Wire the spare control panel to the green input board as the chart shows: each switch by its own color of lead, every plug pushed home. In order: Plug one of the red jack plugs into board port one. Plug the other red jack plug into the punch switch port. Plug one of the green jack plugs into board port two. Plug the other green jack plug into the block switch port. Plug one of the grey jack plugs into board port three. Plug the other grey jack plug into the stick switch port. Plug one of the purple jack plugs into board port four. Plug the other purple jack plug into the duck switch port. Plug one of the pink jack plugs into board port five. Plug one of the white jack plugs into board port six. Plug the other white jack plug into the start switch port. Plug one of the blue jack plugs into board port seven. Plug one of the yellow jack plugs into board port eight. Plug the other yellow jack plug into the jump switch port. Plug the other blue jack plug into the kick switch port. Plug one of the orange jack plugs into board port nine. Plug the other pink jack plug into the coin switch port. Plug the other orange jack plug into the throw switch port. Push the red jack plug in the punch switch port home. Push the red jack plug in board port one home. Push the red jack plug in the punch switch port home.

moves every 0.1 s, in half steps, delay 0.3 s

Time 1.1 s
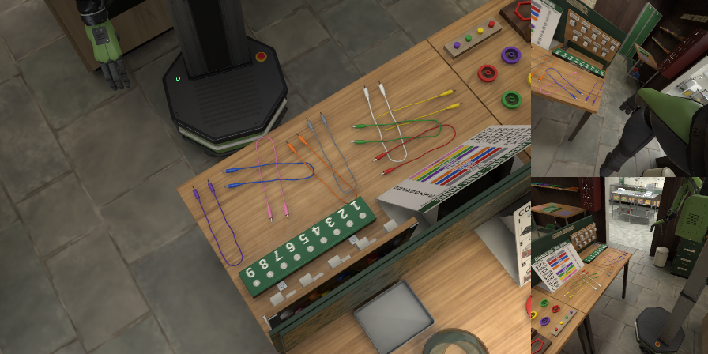C569 R385838463500600500526500403096t515488623i521606624m504606625r487607622e341727484

hold
Rm500498500
Ri498500500m500481499r500489501
Ri496500500m500456485r500458494
Ri495500500m502446462r502437467
Rm502461457r503452448
Ri498500500m502485471r502481459
Rm501496488r501497481
Rm500499494r500499493
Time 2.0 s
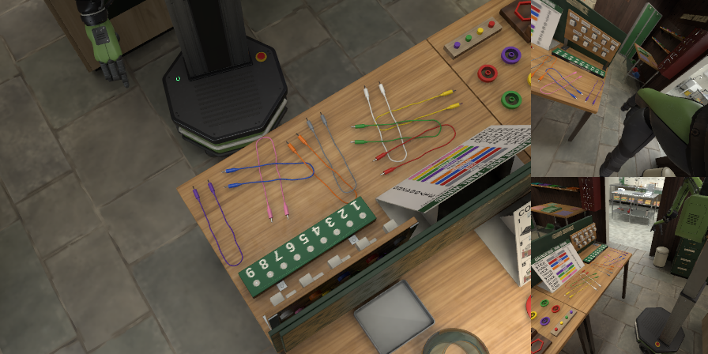C569 R385838463500600500526500403079t515488623i517606624m504559607r488560612e341727484

Rt500501500i500499500m500500496r500500495
R481516517502510498500t500509501i500491501
R451540543506524494500t500514501i500488501
R428556561507534492500t500514499i500485495
R416560566506540494500t500512493i500486489
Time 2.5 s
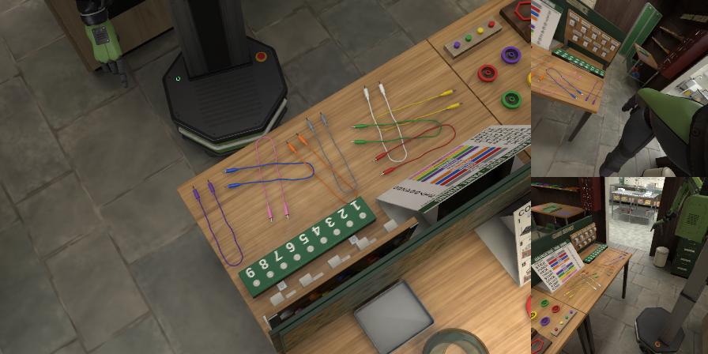C569 R385838463500600500526500403071t515488623i515605624m506543575r490539567e341727484

R414558566506544498500t500513485i500487484
R416556562504548502500t501510485i501490488
R418554559504548506500t501511489i501490494
R416554560505548508500t501511496i501491499
R414554562505550510500t501510499i501490500
